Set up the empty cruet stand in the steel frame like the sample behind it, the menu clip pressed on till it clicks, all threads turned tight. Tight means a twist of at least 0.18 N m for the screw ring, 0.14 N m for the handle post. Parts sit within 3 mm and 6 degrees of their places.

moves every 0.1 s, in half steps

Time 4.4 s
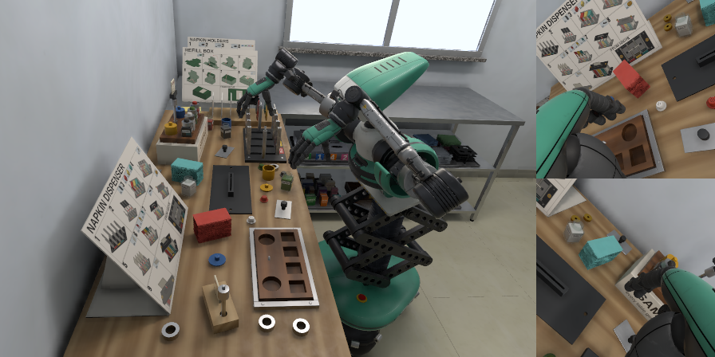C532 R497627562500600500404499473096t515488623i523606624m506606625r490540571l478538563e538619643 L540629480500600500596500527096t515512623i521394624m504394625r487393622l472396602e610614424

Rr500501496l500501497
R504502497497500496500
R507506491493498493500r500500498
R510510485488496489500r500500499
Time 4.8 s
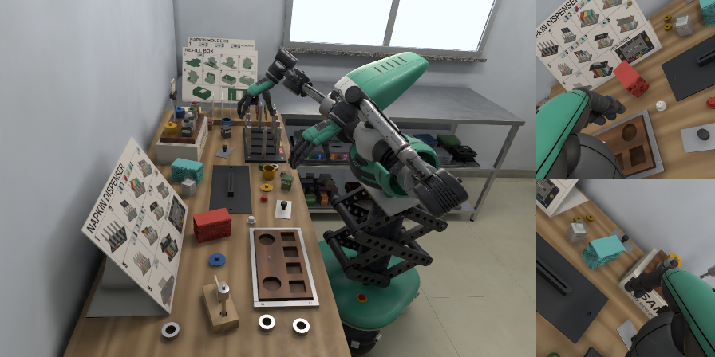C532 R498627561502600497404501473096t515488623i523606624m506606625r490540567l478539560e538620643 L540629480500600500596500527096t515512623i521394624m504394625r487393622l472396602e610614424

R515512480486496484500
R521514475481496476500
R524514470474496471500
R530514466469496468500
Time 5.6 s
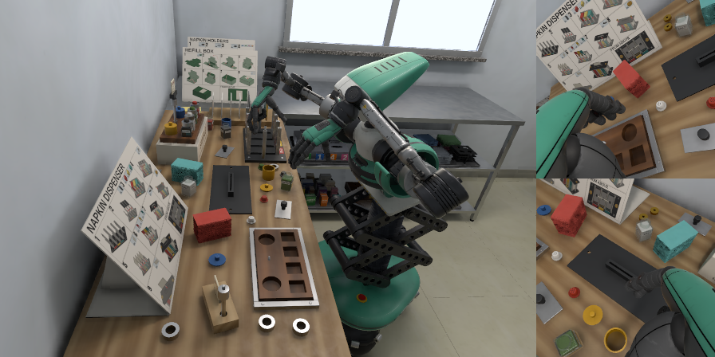C532 R511630546545580461413530462096t515488623i523606624m506606625r490540566l478539560e538626645 L540629480500600500596500527096t515512623i521394624m504394625r487393622l472396602e610614424

R537466461451506438500
R530450466448510430500
R519436473445512425500e508526513
R502424484445514419500e510526515
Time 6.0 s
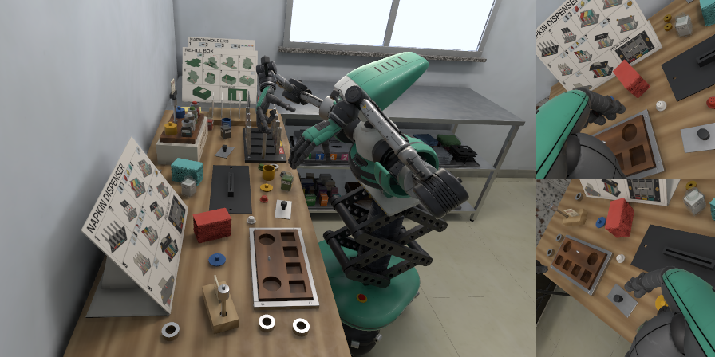C532 R518619538570533437430552451096t515488623i523606624m506606625r490540566l478539560e538632647 L540629480500600500596500527096t515512623i521394624m504394625r487393622l472396602e611614424

R481414495444518413500e512528516
R459410508445520407500e515530518
R435410525446522402500
R409418541446524396500
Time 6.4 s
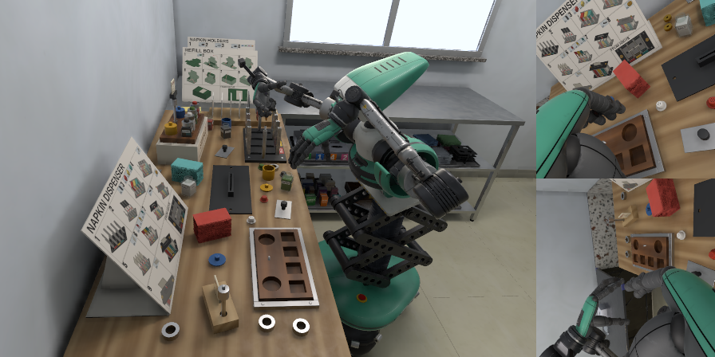C532 R510598539559462428462565435096t515488623i523606624m506606625r490540566l478539560e541638650 L540629480500600500596500527096t515512623i521394624m504394625r487393622l472396602e610614424

R387432556447524392500
R365454573447524390500
R350480587448522388500
R342512598448522386500e523520517
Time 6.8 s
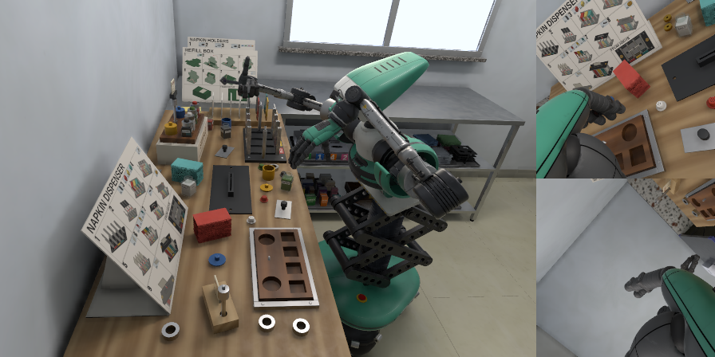C532 R482586554497415448498552415096t515488623i523606624m506606625r490540566l478539560e544644653 L540629480500600500596500527096t515512623i521394624m504394625r487393622l472396602e610614424

R341544606448522384500e523516517
R342574614448522382500e523514517
R339604623445526374500e518512514
R342622633442530371500
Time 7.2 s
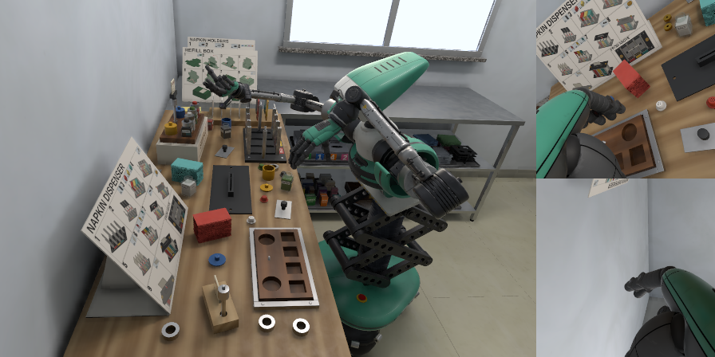C532 R446600578424437484512511401096t515488623i523606624m506606625r490540566l478539560e549646657 L540629480500600500596500527096t515512623i521394624m504394625r487393622l472396602e610614424

R363624634443534379500
R391606630445538390500e493488495
R420590622446542402500e485478490
R445576616448544412500e486476490
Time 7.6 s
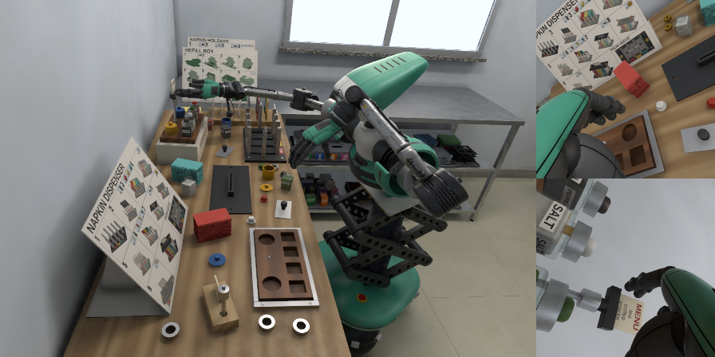C532 R423624603401502515485475404096t515488623i523606624m506606625r490540566l478539560e547644656 L540629480500600500596500527096t515512623i521394624m504394625r487393622l472396602e610614424

R469570611447546420500e486478490
R486574607447550424500i500498501e486478490
R496580603452552426500m507483505e488478489
R506570590455550434500m507483505e484474488
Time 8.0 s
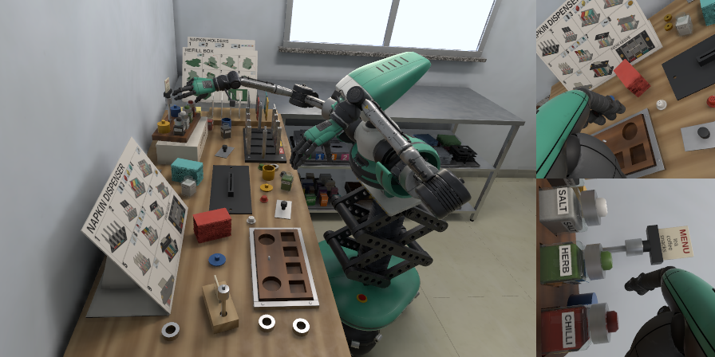C532 R420642627431566529436462433096t515488623i523606624m506608625r490540566l478539560e545639654 L540629479501600500596499527096t515512623i521394624m504394625r487393622l472396602e611614423

R526532571456548443500m501497501e488470489
R540516557459546451500m499501500e493474491
R543510549462544457500e495478493
R540510543467542462500e497480494
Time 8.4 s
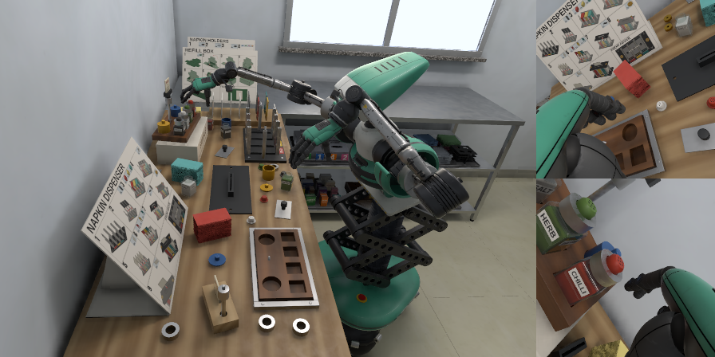C532 R428648639468592520408475468096t515488623i523606624m506605626r490540566l478539560e544634653 L540628479500600500596500527096t515512623i521394624m504394625r487393622l472396602e611614424

R535510538471538468500e495484495
R534502528476532473500e497482496
R533498522479526477500e497484496
R528496516483522480500e495488495
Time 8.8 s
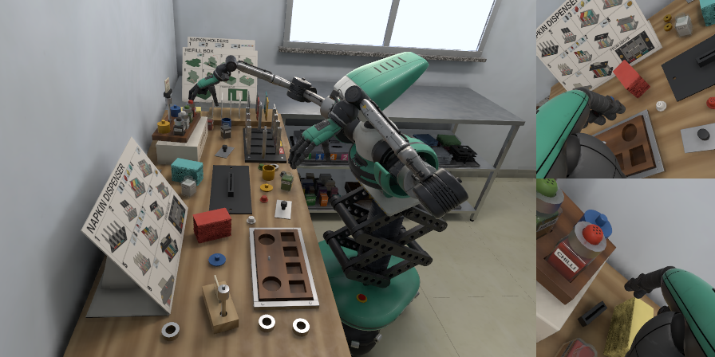C532 R436650645491599507401492494096t515488623i523606624m506606626r490540566l478539560e543631652 L540629480500600500596500527096t515512623i521394624m504394625r487393622l472396602e610614424

R520498513488518485500e497492496
R513498508492512489500e499494496
R509500505495506495500
R504500501
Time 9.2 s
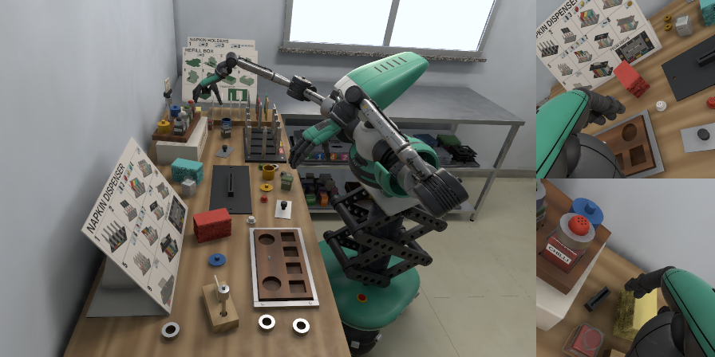C532 R439650647500600500400499504096t515488623i523606624m506606626r490540566l478539560e543630652 L540629480501600500596500527096t515512623i521394624m504394625r487393622l472396602e610614424

hold
hold
hold
Re500486502
hold
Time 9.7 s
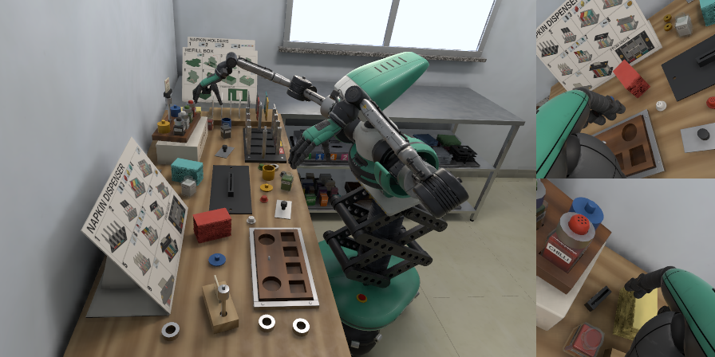C532 R439650647500600500400500504096t515488623i523606624m506606626r490540566l478539560e543629652 L540629480501600500596499527096t515512623i521394624m504394625r487393622l472396602e611614424

R502498500e506478501 Le500500500
Re508480501
Re506476499
Re502480498
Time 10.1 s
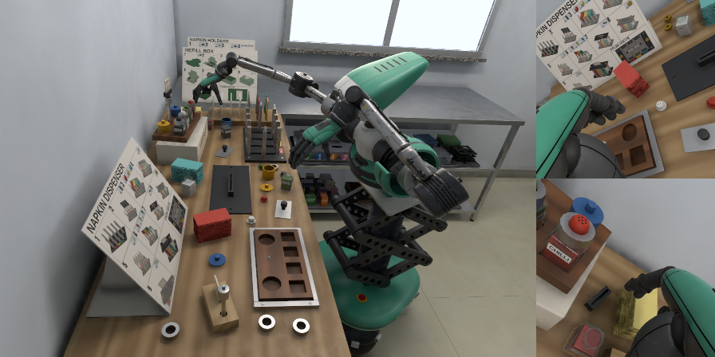C532 R439650647500600500400500504096t515488623i523606624m506606626r490540566l478539560e545625652 L540629480500600500596500527096t515512623i521394624m504394625r487393622l472396602e611614424

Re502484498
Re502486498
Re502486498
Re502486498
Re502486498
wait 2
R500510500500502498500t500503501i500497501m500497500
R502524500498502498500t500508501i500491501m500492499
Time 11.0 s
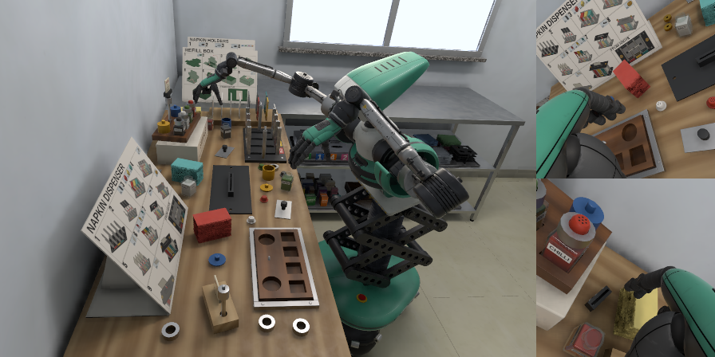C532 R439650647500600500400500504096t515488623i523606624m506606626r490540566l478539560e545625652 L540629480501600500596500527096t515512623i521394624m504394625r487393622l472396602e611614424

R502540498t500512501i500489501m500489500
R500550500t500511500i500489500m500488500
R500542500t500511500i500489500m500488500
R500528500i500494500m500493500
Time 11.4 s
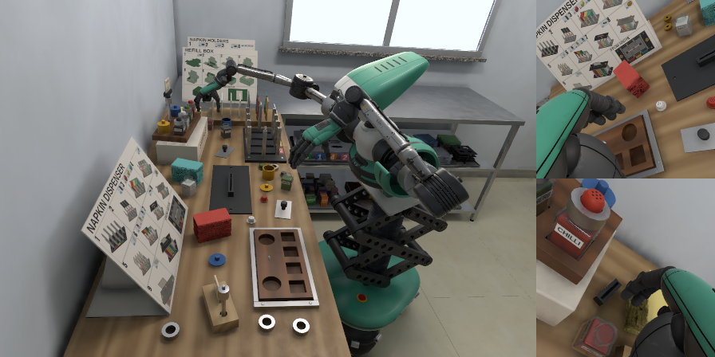C532 R439658646501600499400501505076t515501624i523592626m506592625r490540566l478539560e546628654 L540629480500600500596500527096t515512623i521394624m504394625r487393622l472396602e611614424

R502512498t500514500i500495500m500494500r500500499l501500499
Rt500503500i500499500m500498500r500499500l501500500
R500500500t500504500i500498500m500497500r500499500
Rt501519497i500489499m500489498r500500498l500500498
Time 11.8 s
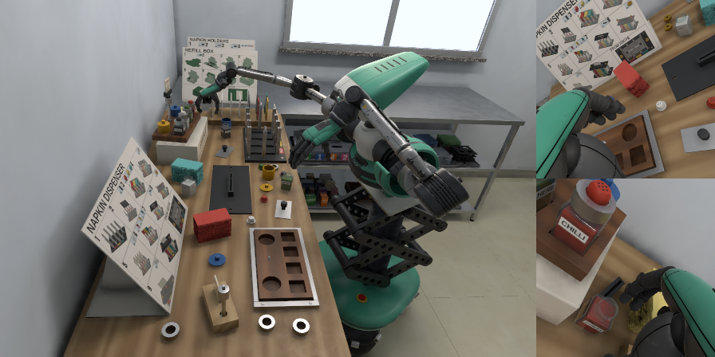C532 R439661646500600499400500505059t515511624i523586626m506585625r490540566l479539560e546629654 L540629480500600500596500527096t515512623i521394624m504394625r487393622l472396602e611614424

R498498498t500499500i500498500m500498500r500501500l500500499
R487496492498498502500l500500501
R476496485r500500501l500500501
R469498482500496502500
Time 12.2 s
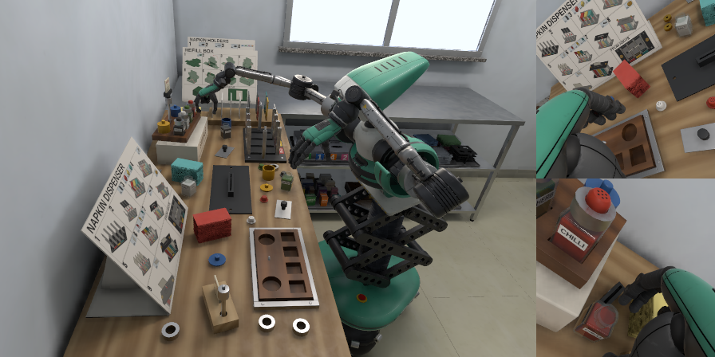C532 R437661645499600498400500504056t515511624i523583626m506583625r490540566l479539560e544629652 L540629480500600500596500527096t515512623i521394624m504394625r487393622l472396602e611614424

R471500482
R482500488
hold
hold
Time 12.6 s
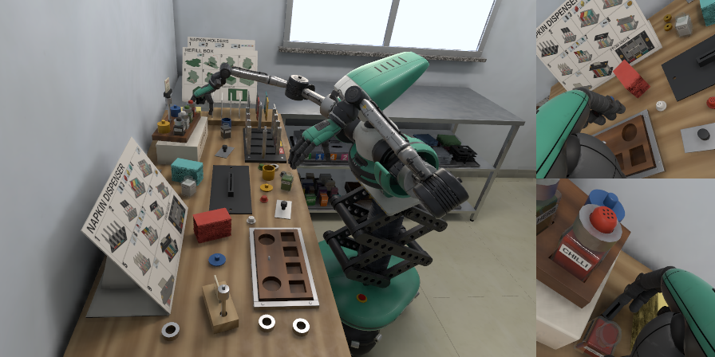C532 R433661642499600499400499502058t515510624i523584626m506583625r490540566l479539560e540628648 L540629479501600500596499527096t515512623i521394624m504394625r487393622l472396602e611614424

hold
hold
R498512500
R498526500
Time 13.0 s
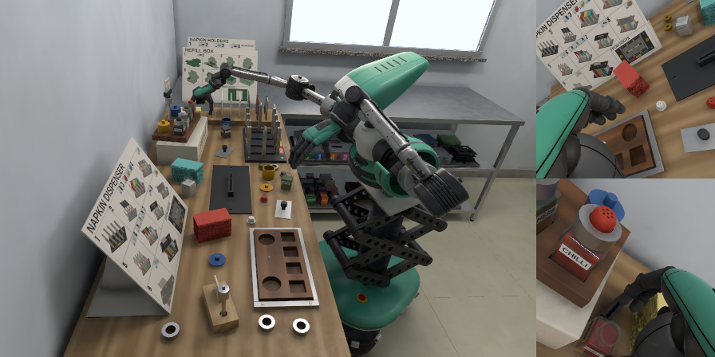C532 R433661642499600499400499502058t515510624i523584626m506583625r490540566l479539560e540628649 L540629480500600500596500527096t515512623i521394624m504394625r487393622l472396602e611614424

R500544500
R502554500t500504500i500498500m500497500
R500550500t500507500i500496500m500495500e503510506
R500536500i500496500e503504504
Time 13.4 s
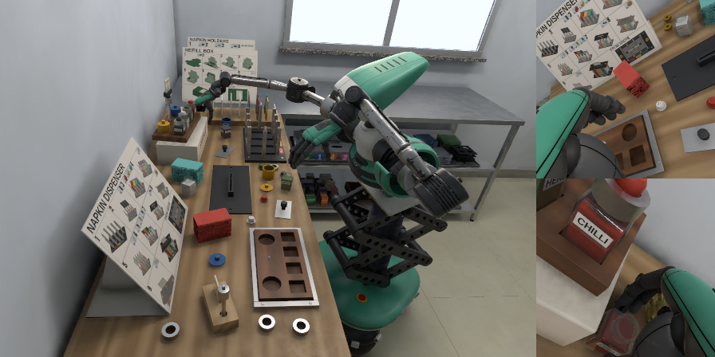C532 R432670642499600499400499503055t515512624i523582626m506581625r490540566l479539560e541631650 L540629480501600500596499527096t515512623i521394624m504394625r487393622l472396602e611614424

R500516500t500505500i500495500m500495500
Rt500504500i500495500m500495500
Rt500504500i500495500m500495500
R502500500t500504500i500494500m501495500
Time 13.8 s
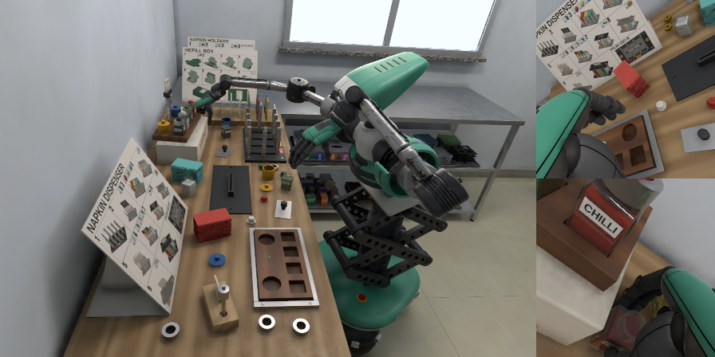C532 R432674642499600499400499503042t515518625i523576626m506575625r490540566l479539560e541631650 L540629480500600500596500527096t515512623i521394624m504394625r487393622l472396602e611614424

Rt500504500i500494500m501495500
Rt500499500i500494500m501500500
Rt500504499i500498499m500498499
Rt501512498i500496499m499495499r500500498l500500498
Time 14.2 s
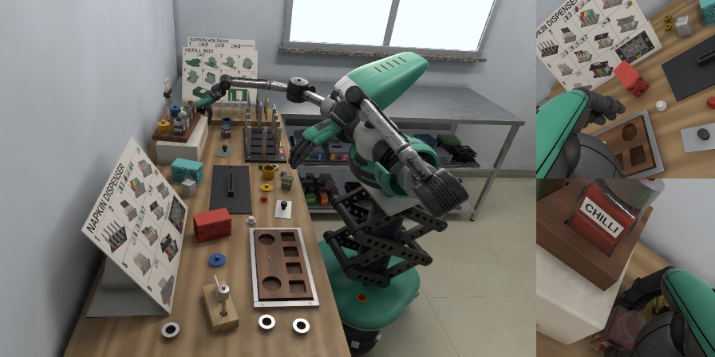C532 R432674642499600499400499503038t515519625i524571626m507572625r490540566l479539560e541631650 L540629480500600500596500527096t515512623i521394624m504394625r487393622l472396602e610614424

Rt501519496i499494498m499492498r500500497
Rt501518496i499492498l501500497
R500496500t501518496i499491498m500491497r500500497
R500480500r500500497l501501498
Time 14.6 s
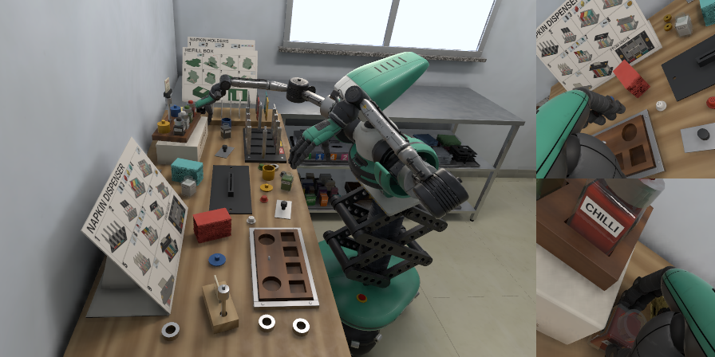C532 R432674642499600499400499503035t515521624i523571625m506571625r490540563l479539556e541631650 L540629480501600500596499527096t515512623i521394624m504394625r487393622l472396602e610614424

R504462501r500500497l500500498
R523458505r500500497l500500498
R542468508
R548482510r500501497l500501498
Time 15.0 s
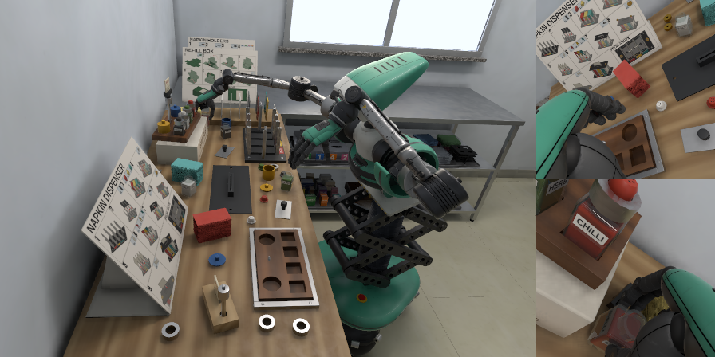C532 R437667643499600499400499503035t515521624i524571625m507571625r491540559l479540554e545630653 L540629479501600500596499527096t515512623i521394624m504394625r487393622l472396602e610614424

R542492508
R525498505
Rr499501499l500501498
L500500500
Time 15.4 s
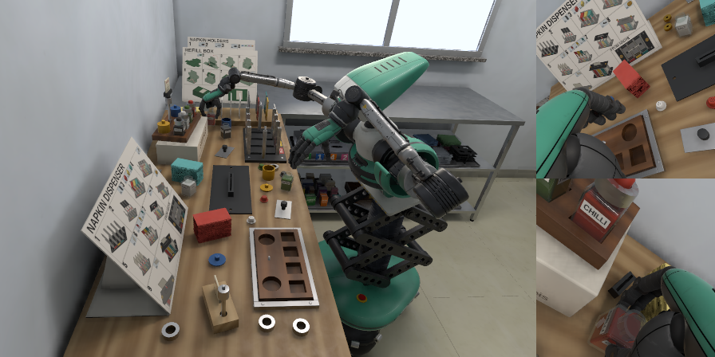C532 R442666644499600499400499503035t515521624i524571625m507571625r490541557l479541552e550632657 L540629480501600500596499527096t515512623i521394624m504394625r487393622l472396602e611614424

hold
R502498500r500501499
R502488500e500494498 L502490502e494500499
R502472500e500488498 L504474501500500502500e490494499
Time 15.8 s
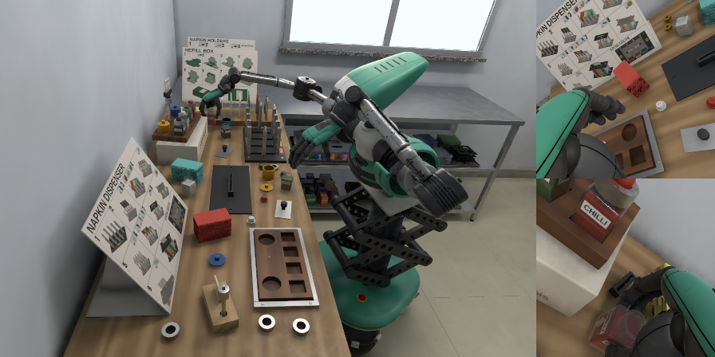C532 R442666644499600499400499503035t515521624i524571625m507571625r490542556l478541551e550631657 L540628480501600500596499527096t515512623i521394624m504394625r487393622l472396602e610614424

R502456502e501476496 L506460501e490482501
R504446501500500502500e501470494 L506450501e488476504
R502444502e501468492 L504448501e487472506
R502456500e501468492 L500458500e495470505
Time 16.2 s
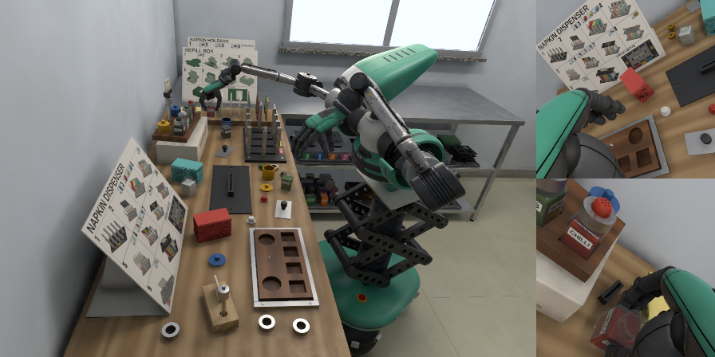C532 R443655645498600499400498503035t515521624i524571625m507571625r490542556l478541551e550626656 L541618480499600500596500527096t515512623i521394624m504394625r487393622l472396602e607610424

R500460500e501464490 L500460498e501466504
R500454500e501458490 L500454500e503462504
R500458500e501460490 L502460502498500502500e503464506
R500466500e501466492 L502466500e503470504
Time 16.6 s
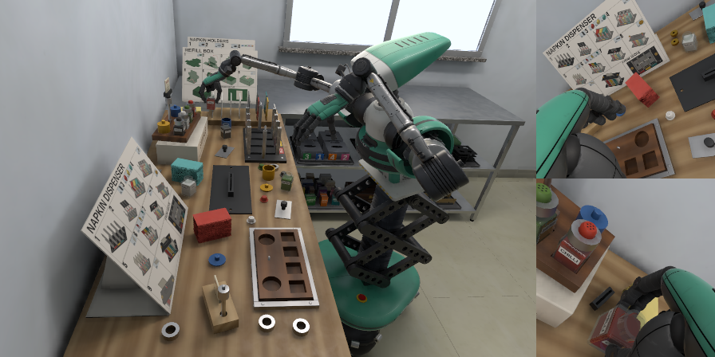C532 R443646645498600499400498503035t515521624i524571625m507571625r490542556l478541551e550618654 L541609480499600500596501527096t515512623i521394624m504394625r487393622l472396602e608602426

R500470498e501470492 L500470500500500500500e503474504
R500466500e501468490 L498468500e503472504
R500458500e500464488 L500460500e503466506
R502462500e500464488 L500462500e503468506
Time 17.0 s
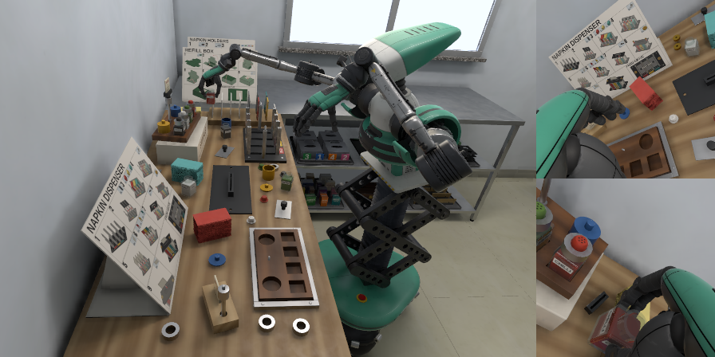C532 R442639645498600499400498502035t515521624i524571625m507571625r490542556l478541551e550611652 L541602480499600500596501527096t515512623i521394624m504394625r487393622l472396602e608596427

R502464500e500464486 L500462498e503470506
R500460500e500460484 L498460498e503466508
R498456500e497460480 L498456500e499466508
R500460500e495462478 L498458500e497470508
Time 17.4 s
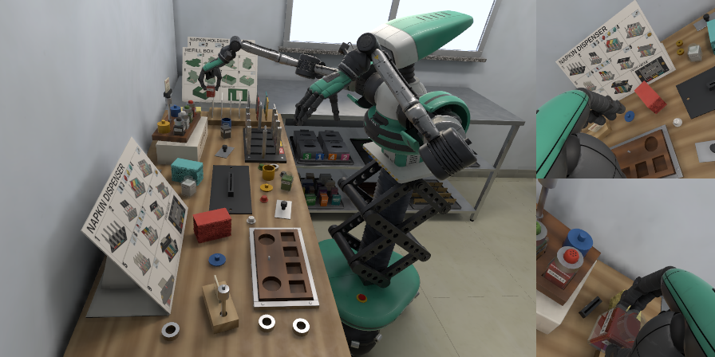C532 R442631644498600499400498502035t515521624i524571625m507571625r490542556l478541551e550603649 L540594480499600500596501527096t515512623i521394624m504394625r487393622l472396602e608589428

R500470498e497466478 L498466498500500498500e499474508
R500482498502500498500e495480480 L498480498e497488506
R498494498e494496485 L498494500e493504505
R498502500 Le490512503
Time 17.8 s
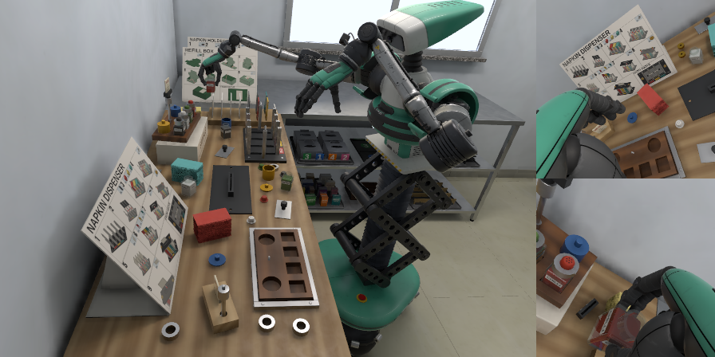C532 R443627644499600499400500502035t515521624i524571625m507571625r490542556l478541551e549599645 L540589480500600500596500527096t515512623i521394624m504394625r487393622l472396602e607586430

L498500500502500500500
L500496500
hold
R504492499
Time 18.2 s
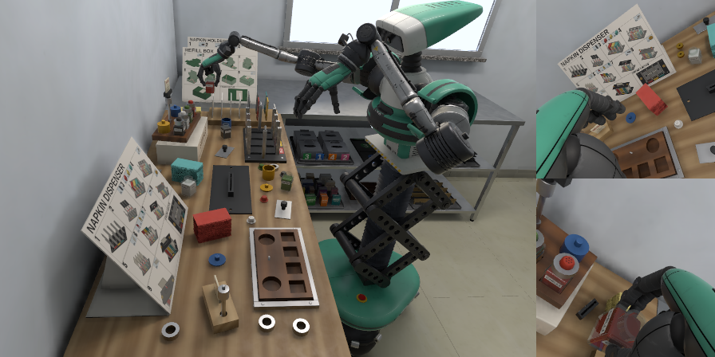C532 R442627644500600499400500502035t515521624i524571625m507571625r490542556l478541551e549599645 L540590480501600500596499527096t515512623i521394624m504394625r487393622l472396602e607587430

R504482497
R509470489
R527472460498498500500
R549486431500496500500
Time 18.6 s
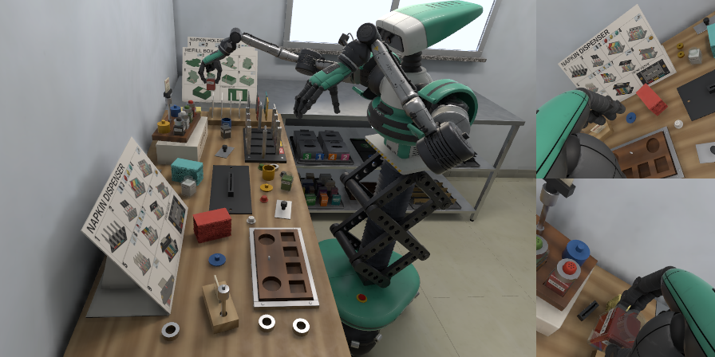C532 R444623641499600499400499502035t515521624i524571625m507571625r490542556l478541551e550599647 L540590480501600500596499527096t515512623i521394624m504394625r487393622l472396602e607587430

R568502408500494500500
R576512395
R580520388498494498500
R579522386498494498500
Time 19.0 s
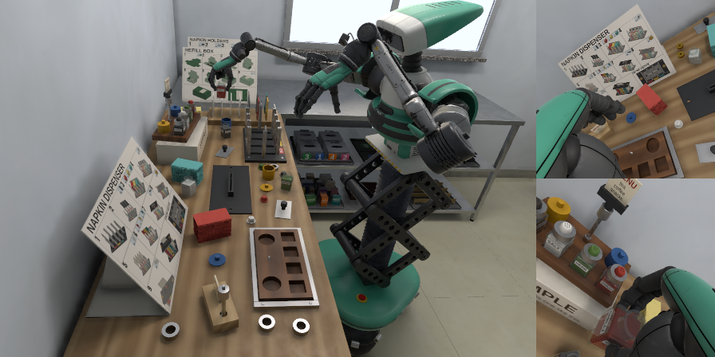C532 R457624623498600499400498499035t515521624i524571625m507571625r490542556l478541551e558603655 L540589480501600500596499527096t515512623i521394624m504394625r487393622l472396602e607587430

R580522388500494498500
R580522388500494498500e509506507
R580524388498492498500e500504498
R580524388498492498500
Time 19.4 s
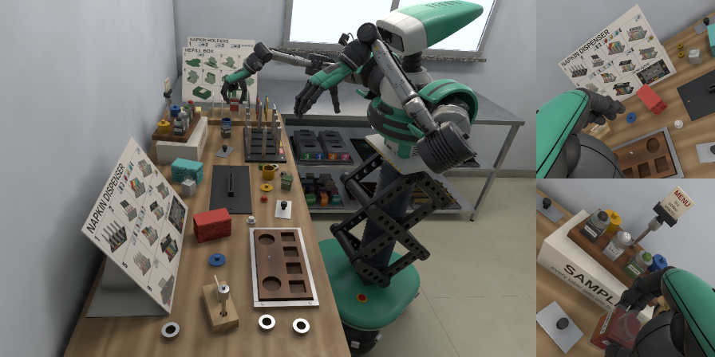C532 R475630598499600499400499494035t515521624i524571625m507571625r490542556l478541551e560604657 L540589480501600500596499527096t515512623i521394624m504394625r487393622l472396602e607587430

R580524388500492498500
R578524388500492498500
R576524389500492498500
R578526388498492498500
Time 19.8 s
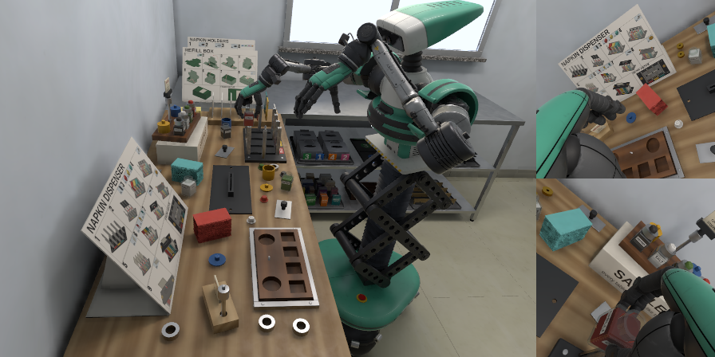C532 R491635575499600500401499489035t515521624i524571625m507571625r490542556l478541551e556609651 L540590480501600500596499527096t515512623i521394624m504394625r487393622l472396602e607587430

R578524388498492498500e462524445
R578524390500492500500e461524439
R578524390500492500500e462528426
R578526390500492500500e464532416
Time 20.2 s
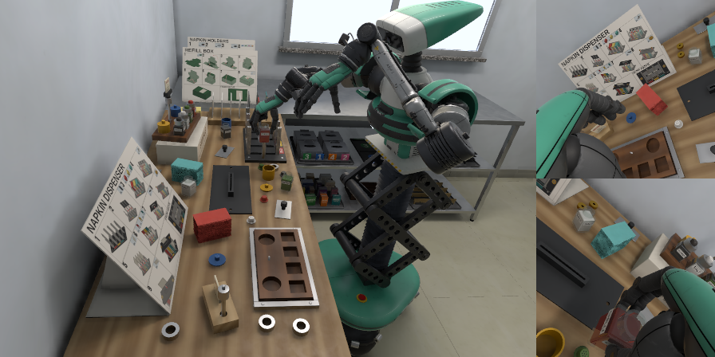C532 R507641552499600499401499483035t515521624i524571625m507571625r490542556l478541551e548615639 L540589480501600500596499527096t515512623i521394624m504394625r487393622l472396602e607587430

R578526390500492498500e467530408
R578526390500492498500e472528401
R576526391500494500500e480526396
R578526390498494500500e487524391
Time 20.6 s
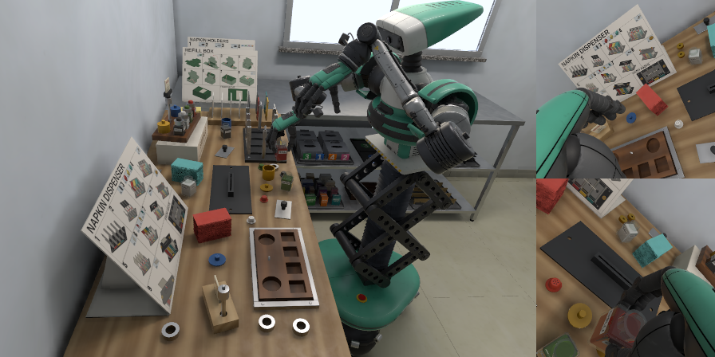C532 R523647529500600500402500479035t515521624i524571625m507571625r490542556l478541551e542621618 L540589480501600500596499527096t515512623i521394624m504394625r487393622l472396602e607587430

R578526390498494500500e495522388
R576528393500494500500e503520387
R571530401500496500500e512516395
R561530415498496500500
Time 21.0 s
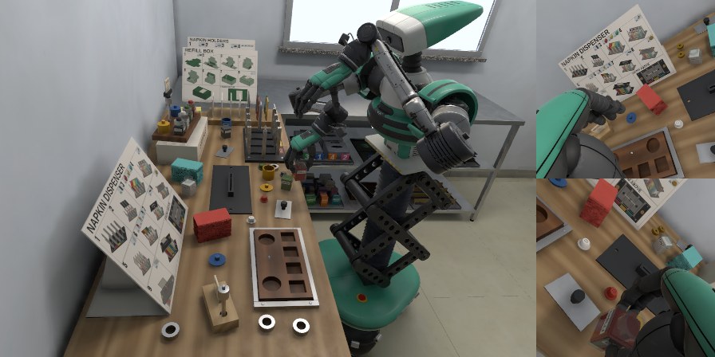C532 R538653507500600500403500475035t515521624i524571625m507571625r490542556l478541551e543625595 L540589480501600500596499527096t515512623i521394624m504394625r487393622l472396602e607587430

R541530444
R522528471
R507516491
R502506498
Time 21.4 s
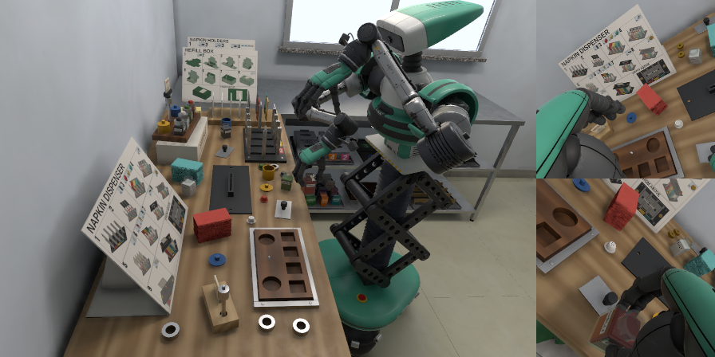C532 R544658499500600499403499474035t515521624i524571625m507571625r490542556l478541551e545627588 L540589480501600500596499527096t515512623i521394624m504394625r487393622l472396602e607587430

hold
hold
B500501500
B502506497
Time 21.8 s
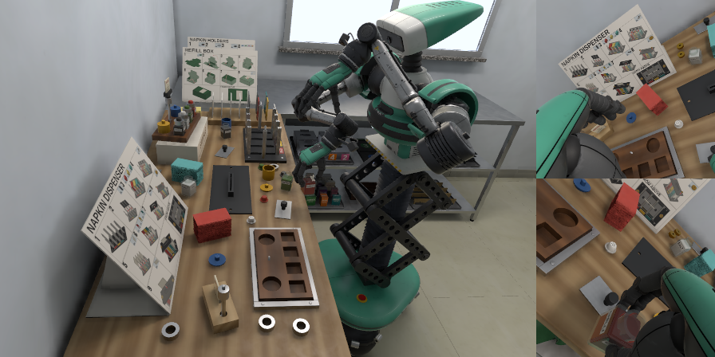C532 R544658499500600499403499474035t515521624i524571625m507571625r490542556l478541551e545627588 L540589479501600500596499527096t515512623i521394624m504394625r487393622l472396602e607587430

B506517493
B510530487
B514542482
B518551479
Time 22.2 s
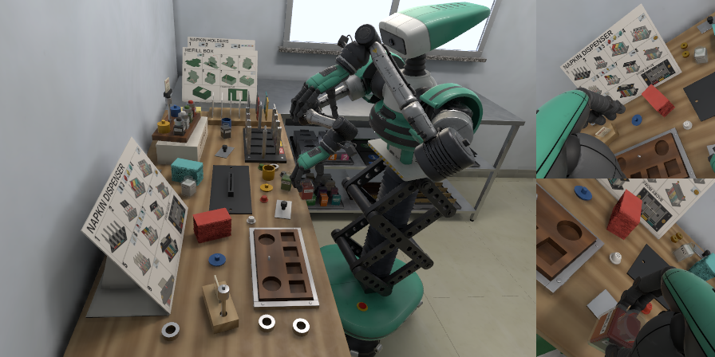C532 R541658489499600498402499478035t515521624i524571625m507571625r490542556l478541551e546627579 L536589470501600500597499523096t515512623i521394624m504394625r487393622l472396602e602587419

R499500496502500500500 L499500492500500500500 B521558476
L498500498 B522561474
B522562473
B521560474
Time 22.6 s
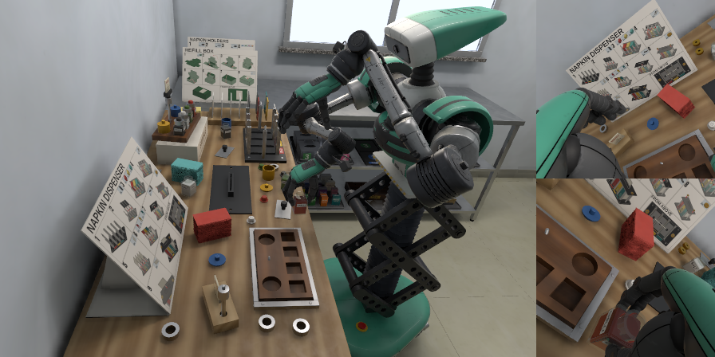C532 R534659469500600499401499485035t515521624i524571625m507571625r490542556l478541551e546627559 L528589450501600500599499516096t515512623i521394624m504394625r487393622l472396602e590587396

B519556476
B517549480
B513539484
B509527489
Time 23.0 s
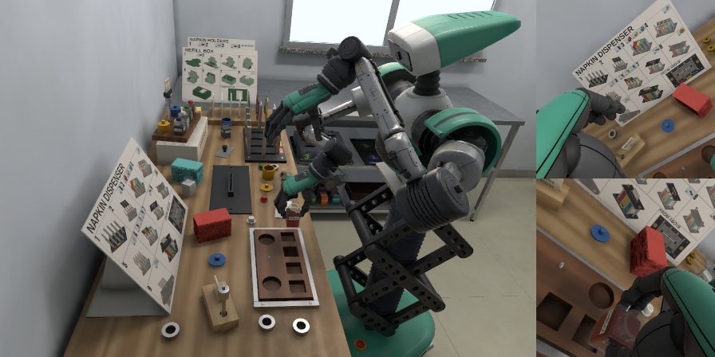C532 R528659455500600500400500490035t515521624i524571625m507571625r490542556l478541551e545627543 L521590436501600500599499511096t515512623i521394624m504394625r487393622l472396602e579587377

B505514494
hold
hold
hold
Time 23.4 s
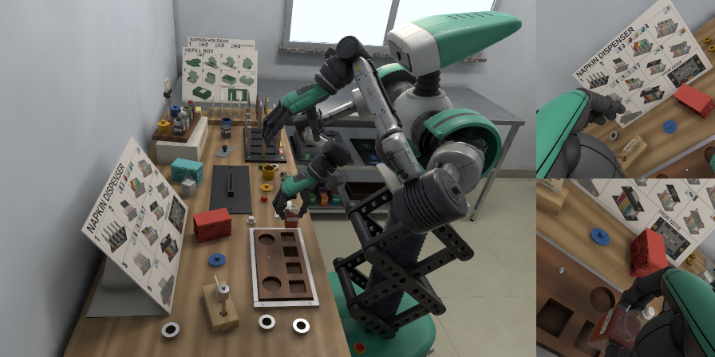C532 R527658454500600499400499491035t515521624i524571625m507571625r490542556l478541551e544627540 L520589435501600500600499510096t515512623i521394624m504394625r487393622l472396602e577587374

L502500498
hold
hold
hold
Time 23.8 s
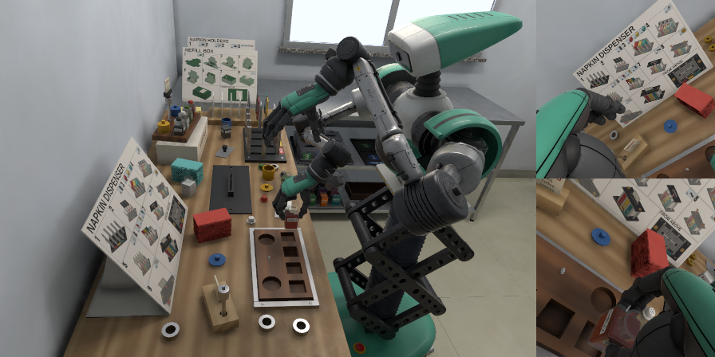C532 R527659453500600499400499491035t515521624i524571625m507571625r490542556l478541551e544627540 L520590435501600500600499510096t515512623i521394624m504394625r487393622l472396602e577587374

R500516502
R498534500
R498542500
R498534500
